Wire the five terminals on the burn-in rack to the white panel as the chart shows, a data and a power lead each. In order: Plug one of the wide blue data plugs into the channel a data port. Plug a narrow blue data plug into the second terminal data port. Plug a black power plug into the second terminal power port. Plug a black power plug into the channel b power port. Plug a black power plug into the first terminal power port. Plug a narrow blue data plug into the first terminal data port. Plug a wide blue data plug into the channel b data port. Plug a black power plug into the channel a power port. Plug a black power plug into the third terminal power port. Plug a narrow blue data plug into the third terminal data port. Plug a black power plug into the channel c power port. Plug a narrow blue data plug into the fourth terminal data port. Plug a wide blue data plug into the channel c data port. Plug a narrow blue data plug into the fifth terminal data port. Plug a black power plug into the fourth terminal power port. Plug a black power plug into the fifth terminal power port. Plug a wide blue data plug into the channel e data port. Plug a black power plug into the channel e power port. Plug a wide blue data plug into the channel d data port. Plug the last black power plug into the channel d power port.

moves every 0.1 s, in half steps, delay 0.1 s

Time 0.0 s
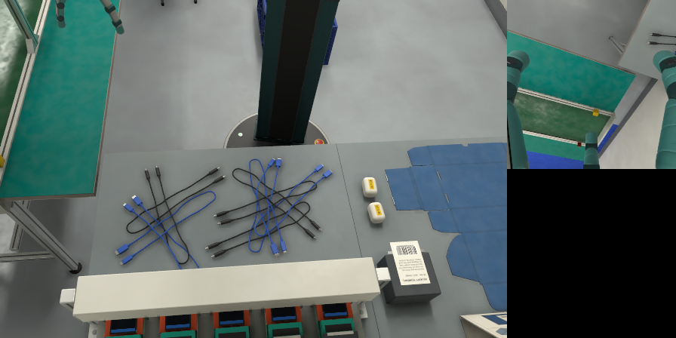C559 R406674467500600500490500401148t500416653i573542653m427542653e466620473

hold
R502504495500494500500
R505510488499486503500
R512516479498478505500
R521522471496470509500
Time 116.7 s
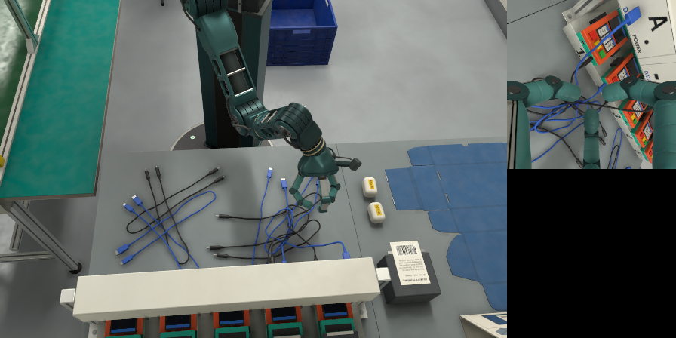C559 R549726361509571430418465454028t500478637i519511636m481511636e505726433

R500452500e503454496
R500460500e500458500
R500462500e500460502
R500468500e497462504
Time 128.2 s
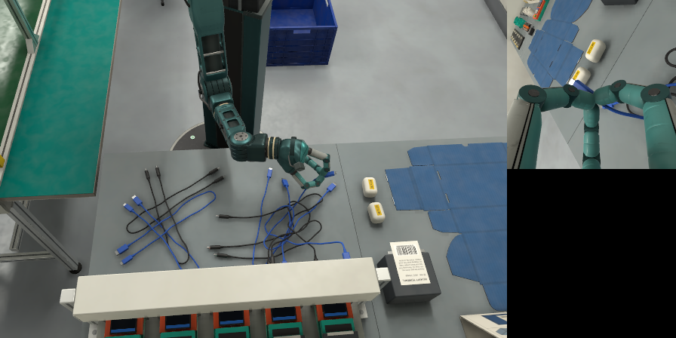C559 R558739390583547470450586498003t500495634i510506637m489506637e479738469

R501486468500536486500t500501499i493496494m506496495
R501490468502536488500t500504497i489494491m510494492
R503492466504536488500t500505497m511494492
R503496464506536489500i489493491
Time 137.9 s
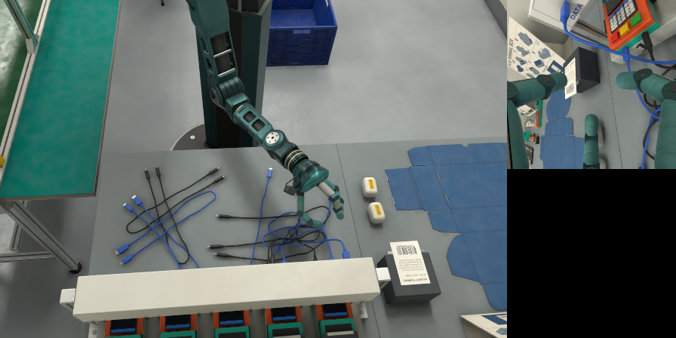C559 R559735360557541429478591535064t500460647i535520647m465520647e488735463

R495480519485470504500
R496480524485468506500
R496478524485468508500
R496482526486466510500
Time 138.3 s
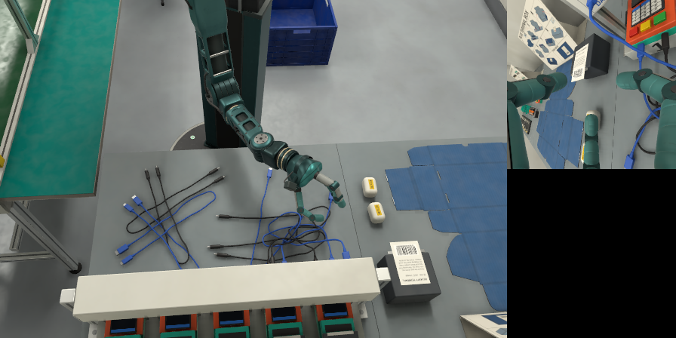C559 R559731366570537439467593519064t500460647i535520647m465520647e484736463

R498486526488466510500
R498488526490468513500
R498490526490468515500
R498494526491468517500
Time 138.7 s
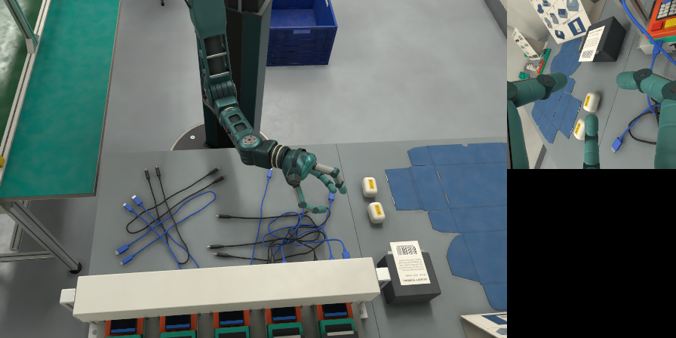C559 R559728372579540454456590502064t500460647i535520647m465520647e483735459

R500498526493468519500
R500500524495468519500
R500502524497470520500
R500506524499470522500
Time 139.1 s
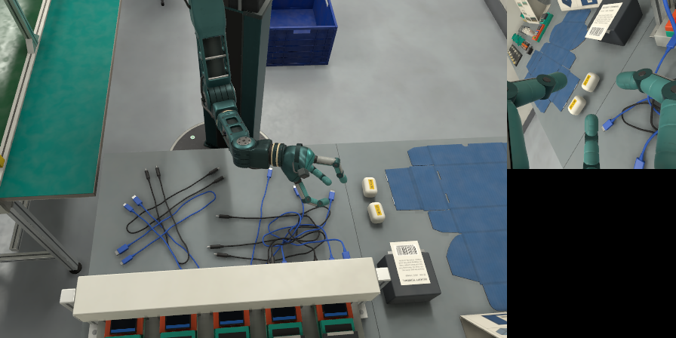C559 R559729378582550470445582487064t500460647i535520647m465520647e483733453

R500506524499470522500
R501508522501470522500
R503510523502470525500
R503512521502472525500
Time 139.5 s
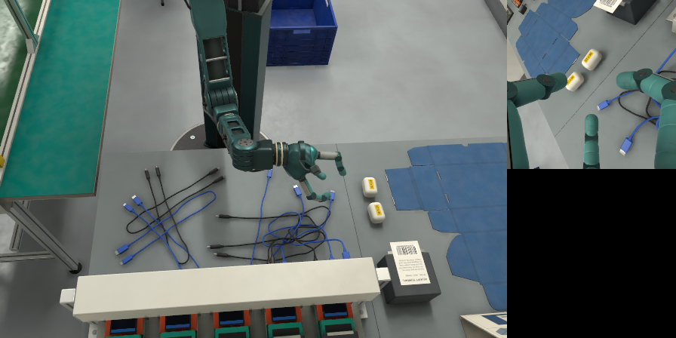C559 R559731383577563488436572474064t500460647i535520647m465520647e485729445

R503512521504472525500
R503512521507472523500
R503512521509474524500
R503514521511474524500
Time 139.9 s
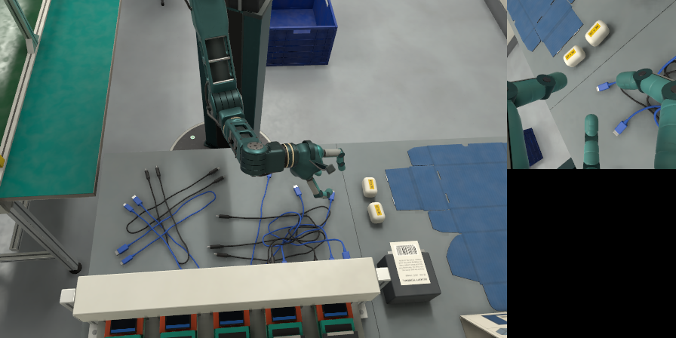C559 R559734388565576506431562463064t500460647i535520647m465520647e489723438

R503514521513474524500
R503512521513476524500
R503512519513480522500
R503514521512486514500
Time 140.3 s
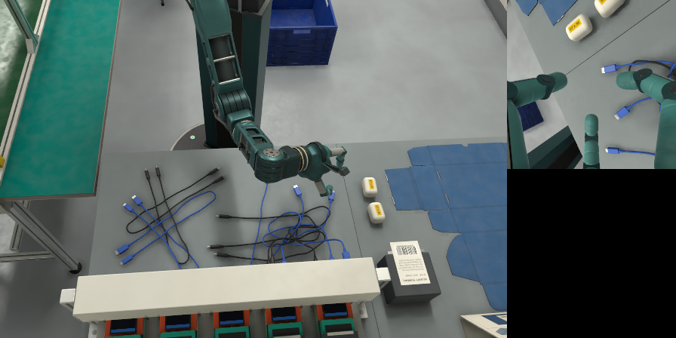C559 R559737393549584523428554456064t500460647i535520647m465520647e495716431

R500518524507492507500
R501514522
R500506512
hold
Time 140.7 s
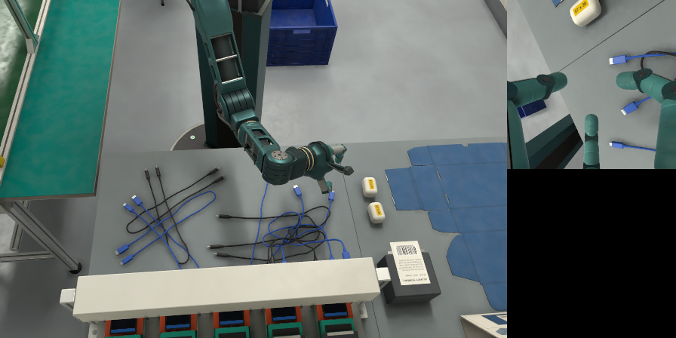C559 R560740397545585528428553455064t500460647i535520647m465520647e496717432

hold
hold
R500506500e500506498
R500518500e500518498
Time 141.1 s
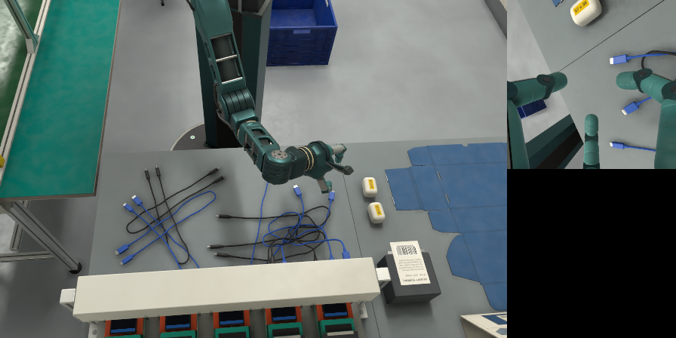C559 R560741397545585528428553455064t500460647i535520647m465520647e496718432

R500534500e500532498
R500546500e500540500
R500550500e500542500
R500546500e500540500
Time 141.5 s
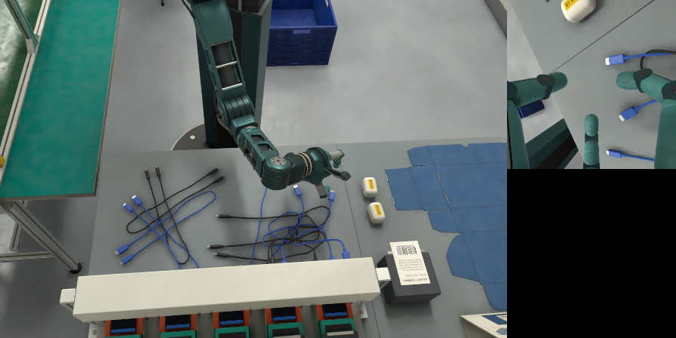C559 R560750397545585528428553455064t500460647i535520647m465520647e496725433

R500538500e500538498
R500536500e500538498
R500534500e500538498
R500524500e503534496
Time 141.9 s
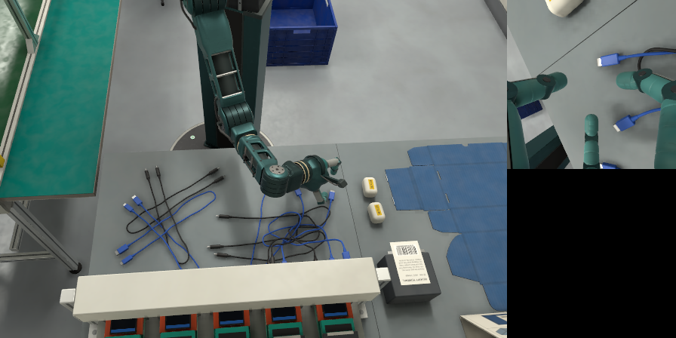C559 R560758397545585528428553455064t500460647i535520647m465520647e496734433

hold
hold
hold
hold
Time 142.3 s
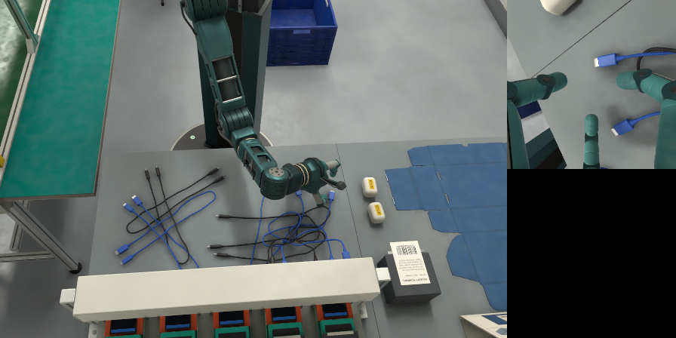C559 R560759397545585528428553455064t500460647i535520647m465520647e496736432

hold
R515502494496496497500
R530504488491490495500
R539504484489488492500
R539504484489488490500
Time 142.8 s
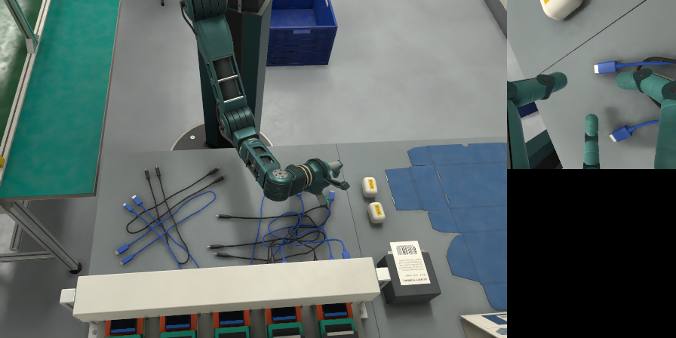C559 R564760396546585526432553450064t500460647i535520647m465520647e499733430

R539504484487488490500
R535506485487488492500
R522518491
R509528495
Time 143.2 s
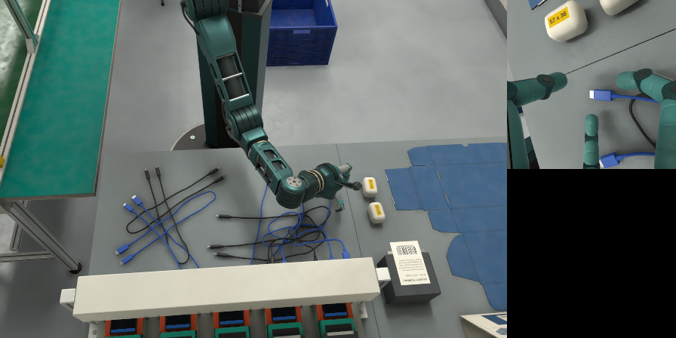C559 R572761392549584523440552440064t500460647i535520647m465520647e503727427

R513522492
R526508488
R533500483
R533500483
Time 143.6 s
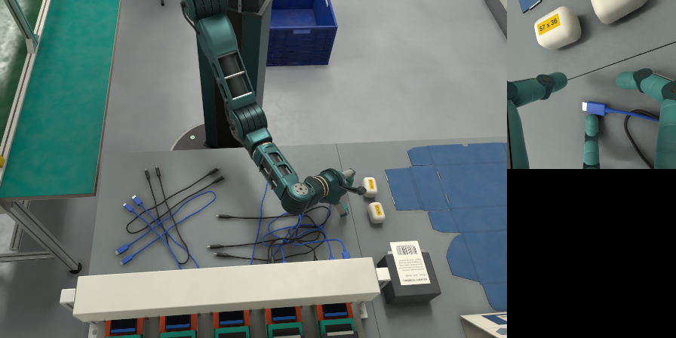C559 R576765390549584523440552440064t500460647i535520647m465520647e507721423

R520500489
hold
R500498500
R500498500
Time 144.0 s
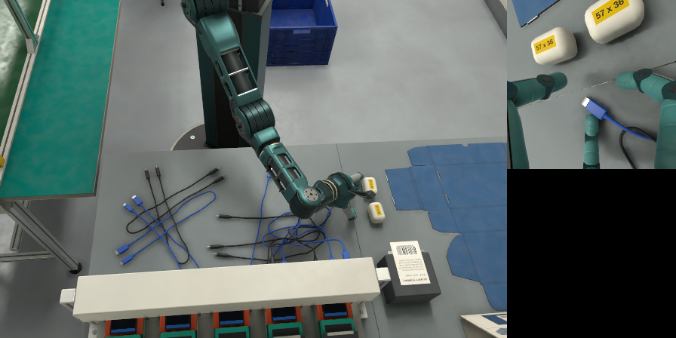C559 R579765388549584523440552440064t500460647i535520647m465520647e509717421

hold
R500498500
R500480502
R497462508496500497500
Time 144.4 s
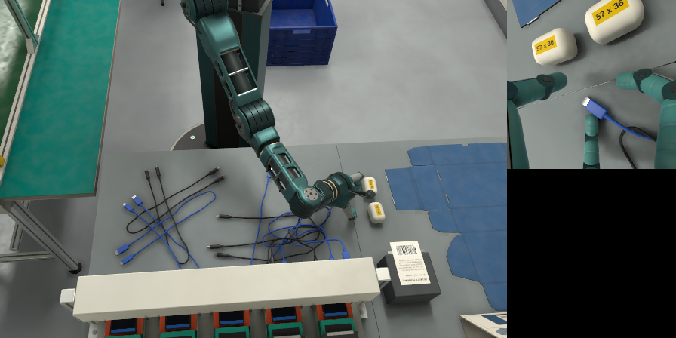C559 R579764388549584523439552440064t500460647i535520647m465520647e508718422

R493458519491498495500
R489464533487496492500
R490468543500492500500
R489472547518490513500
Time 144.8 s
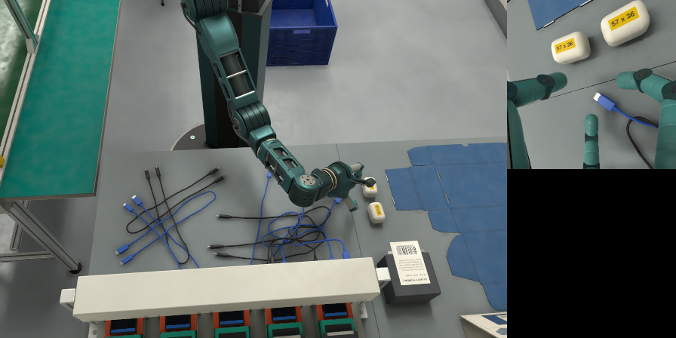C559 R578756392552584518442550436064t500460647i535520647m465520647e506726427

R490478543528492518500
R490484539528492518500
R490484543518490515500
R487482547507490509500
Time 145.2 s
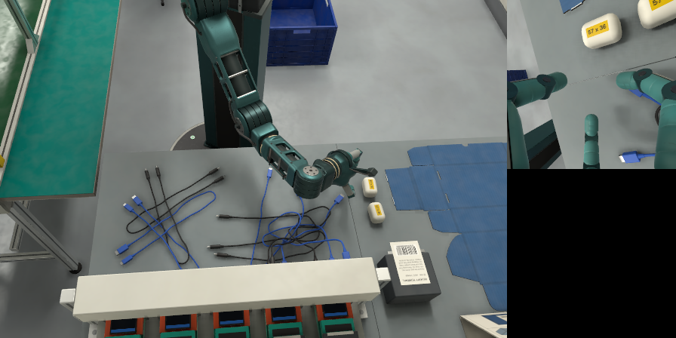C559 R575751403540584537440554441064t500460647i535520647m465520647e509724427

R487484532
R492486511
R496492499498500500500
hold
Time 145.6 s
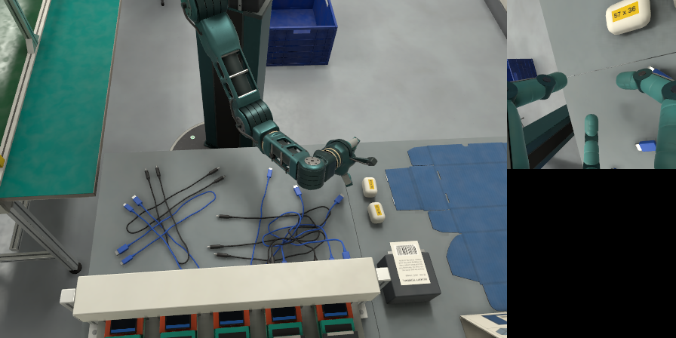C559 R573748408536585539441553439064t500460647i535520647m465520647e508727429

hold
hold
B504500500
B517500500
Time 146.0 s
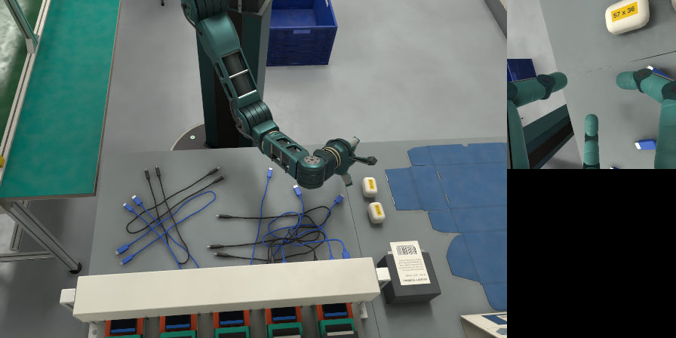C559 R573748408536585538441553439064t500460647i535520647m465520647e508727429

B533500500
B544500500
B547500500
B541500500
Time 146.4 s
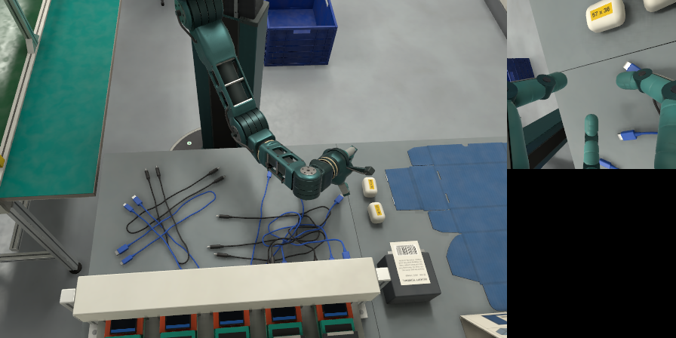C559 R568748394536585538441553439064t500460647i535520647m465520647e502727413

B527500500
hold
hold
hold
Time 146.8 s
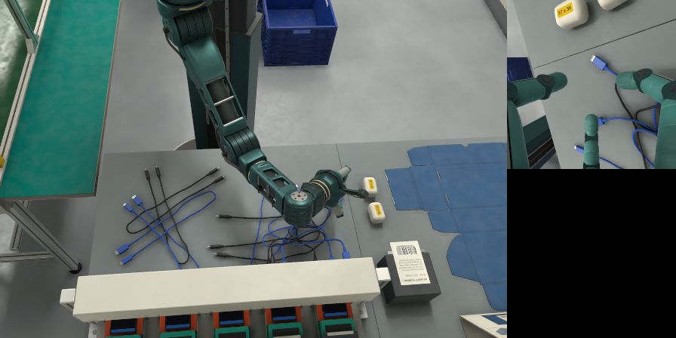C559 R564748385536585538441553439064t500460647i535520647m465520647e500727407

hold
hold
hold
hold
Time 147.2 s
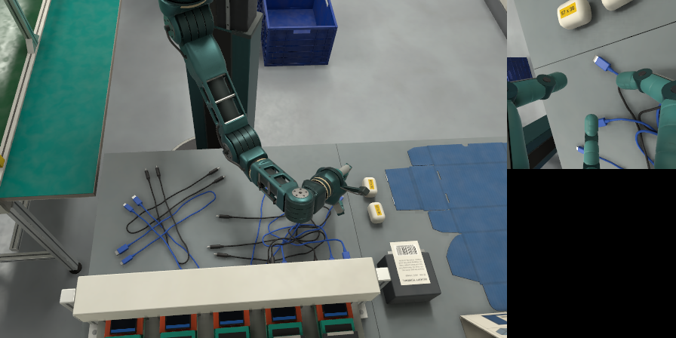C559 R565748385536585538441553439064t500460647i535520647m465520647e500727407

hold
hold
hold
R498522498
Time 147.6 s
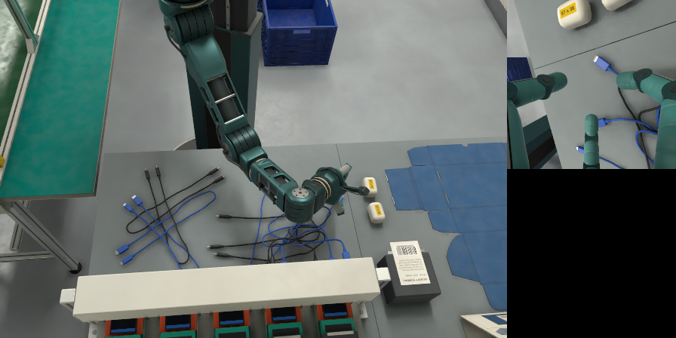C559 R565748386536585538441553439064t500460647i535520647m465520647e500727407

R498544498
R500554498
R501548496500498498500
R498530498
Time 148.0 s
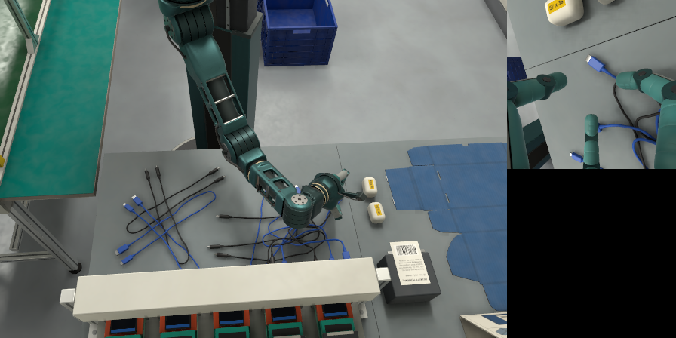C559 R565757385536585538441553439064t500460647i535520647m465520647e499728408

hold
R500500500
hold
Rt500502497i497499496m503498496
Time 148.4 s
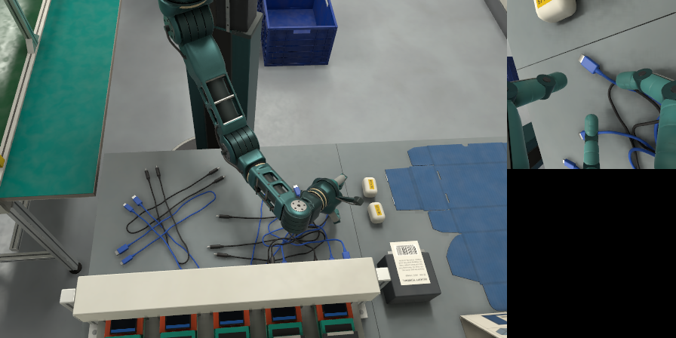C559 R565759385537585539442553439064t500460647i535520647m465520647e499728408

Rt500506493i493496490m508496490
R500498500t500512490i490494490m510494491
Ri490494493m510495494
Ri491495498m509495498
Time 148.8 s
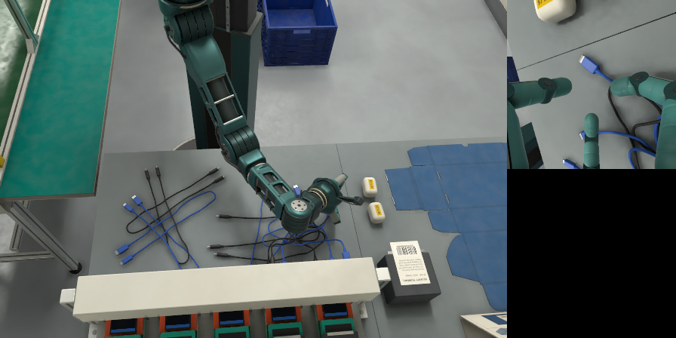C559 R565759385537585539442553439042t500471638i525515637m475515637e499728408

Ri495497499m505497499
Rt500502500i496497500m505497500
Rt500505500i496497500m504498500
Rt500507500
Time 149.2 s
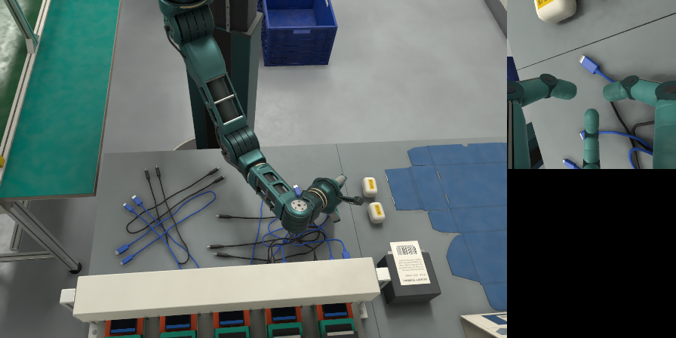C559 R565759385537585539442553439029t500475637i519511637m482511637e499728408

hold
Rt500501500
Rt500501498i496498498m504498498
Rt500502500i499500500m501500500
R506500503t500502499i497498498m503498498
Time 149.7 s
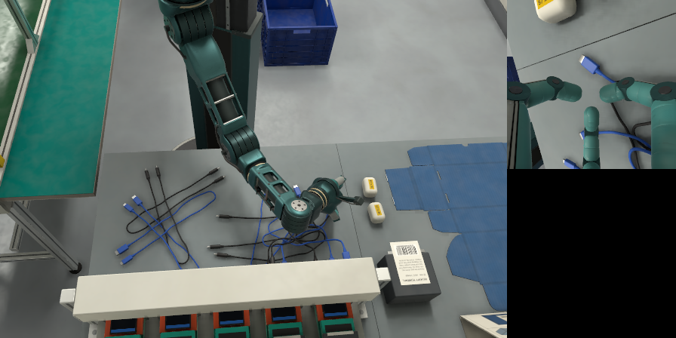C559 R565759385537585539442553439021t500479636i515509636m485509636e499728408

R511500506t500501501i501501501m499501501
R515498506
R515498506m498501501
R513500506
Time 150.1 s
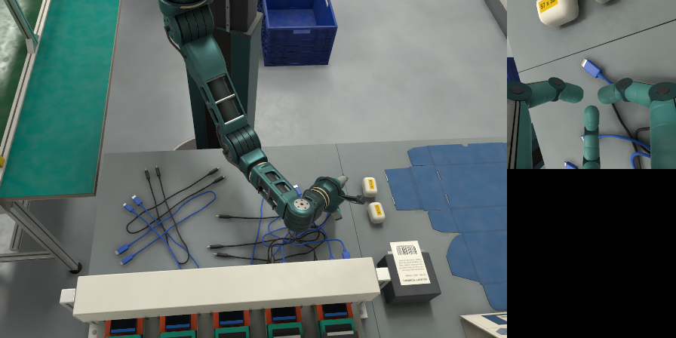C559 R567759386537585539442553439020t500481637i516509636m484509636e501728408

R513500506
R515500506
R515500506
R513500506
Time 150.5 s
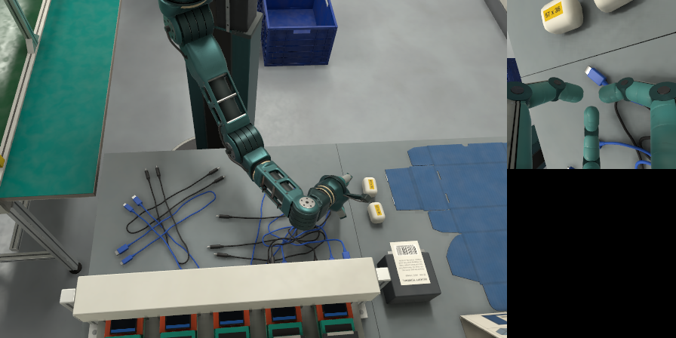C559 R570759387537585539442553439021t500481637i516509637m484509637e502727409

R511504506
R508522503
R504542503
R500548500
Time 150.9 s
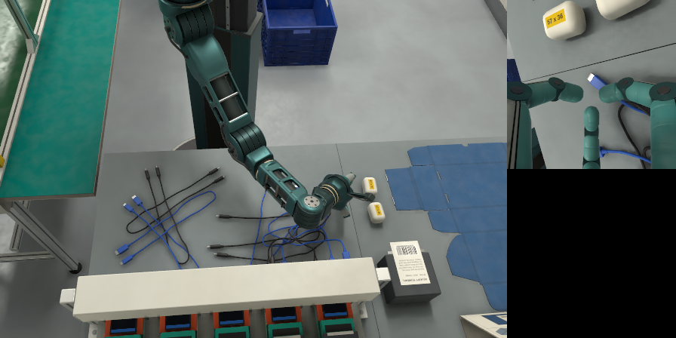C559 R572762388537585539442553439021t500481637i516509637m484509637e503727409

R500544500
R500530500
R500518500
R498508500
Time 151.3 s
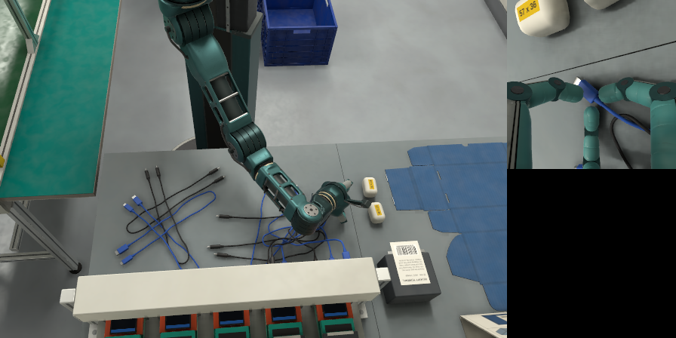C559 R573770388537585539442553439021t500481637i516509637m484509637e503727409

hold
R500508500500500502500
Ri501501500
hold
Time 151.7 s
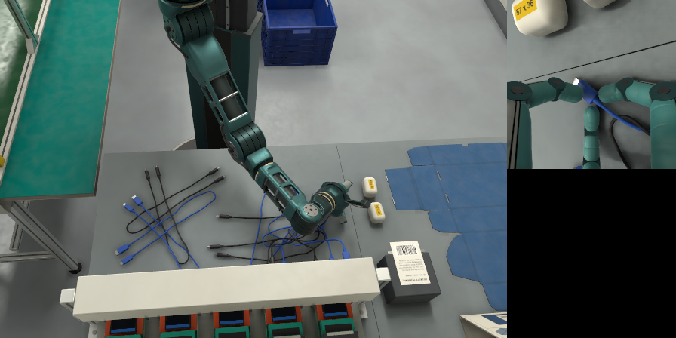C559 R573770388536585538441553438021t500481637i516509636m484509636e503727409

Rt500504499i498499500m502499500
Rt500506500i496498501m504498501
Rt500505500
Rt500504500i496498500m504498500
R500506502t500504500i495497500m505497500
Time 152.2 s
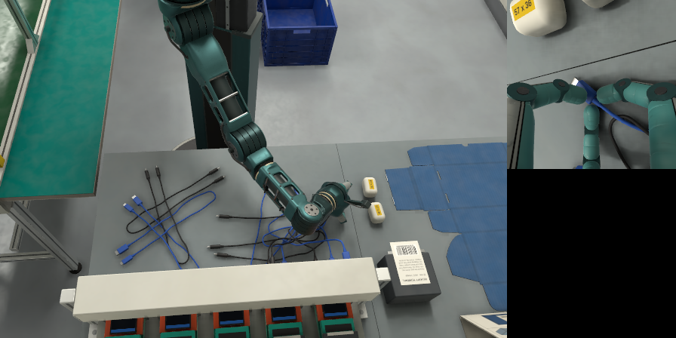C559 R572770388536585538441552438013t500486637i513507637m487508637e503727409

Rt500504500
Rt500504500i500500499m500500499
Rt500501499i497499498m503499498
Rt500502498i495497496m505497496
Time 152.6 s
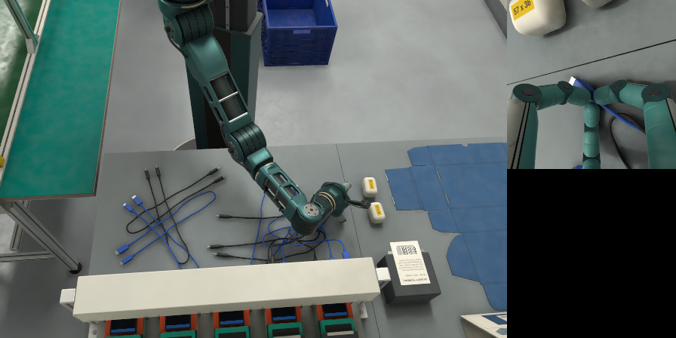C559 R572770388536585538441552438007t500490637i511506637m489506637e503727409

Rt500501498
Rt500502499i494497497m506497497
Rt500502499i494497496m506497497
Ri493496495m506497496
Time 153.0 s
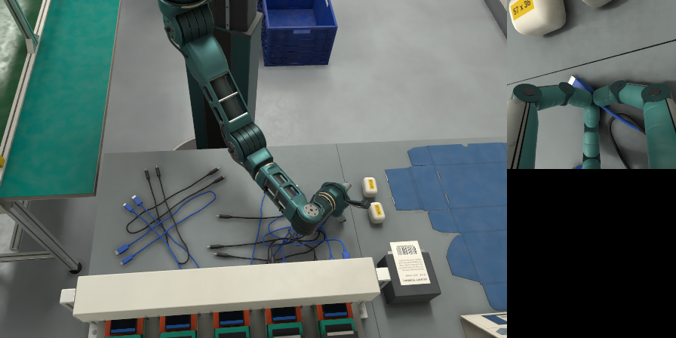C559 R572770388536585538441552438004t500491635i510506636m490506636e503727409

Rt500503498i493496495m507496495
R500498502
R500490502t500503498i492495494m508495494
R500476502t500503498i491495493
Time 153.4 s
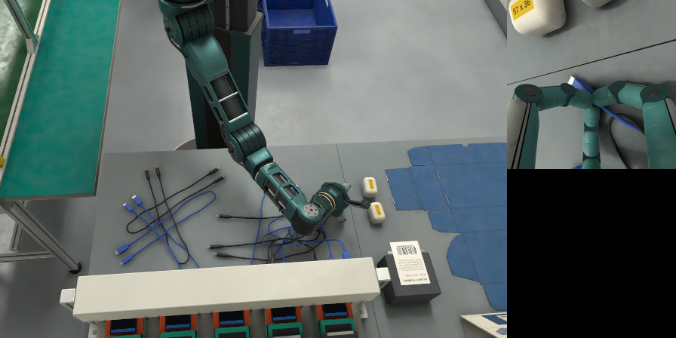C559 R572770388536585538441552438002t500493633i509505636m491505636e503727409

R500470502t500504498i490494493m510494493
R500478500i490494492
Rm510494492
Rt500504498i489494492
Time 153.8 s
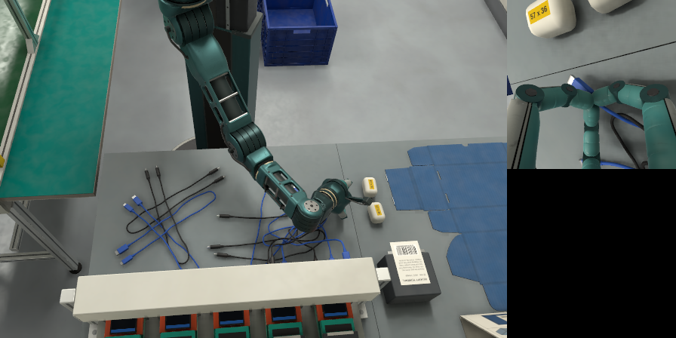C559 R572765388536585538441553438001t500494633i509505636m491505636e503727409

Rm511494492
hold
R500492500e500494500
R500482500e500482500
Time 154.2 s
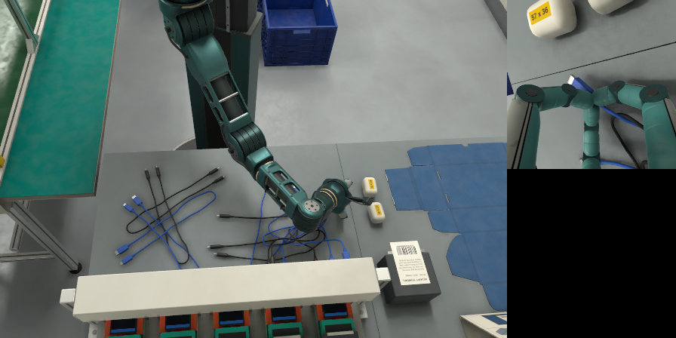C559 R572765388536585538441553439001t500494634i509505637m491505637e503727409

R500470500e500470500
R500460502e500462500
R500450502e500458500
R500446502e500456500
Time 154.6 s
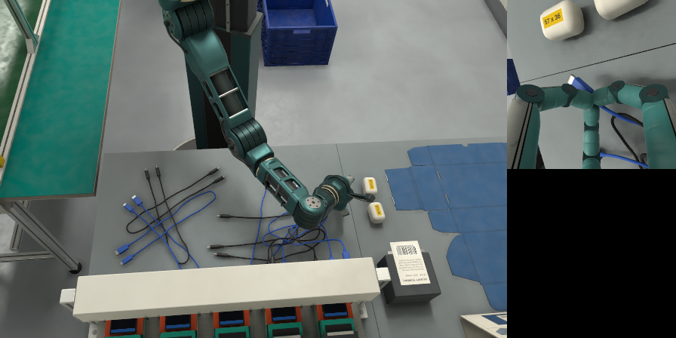C559 R572758388536585538441553439001t500494634i509505637m491505637e503719409

R500452500e500456500
R500458500e500458500
R500460500e500460500
R500460500e500460500
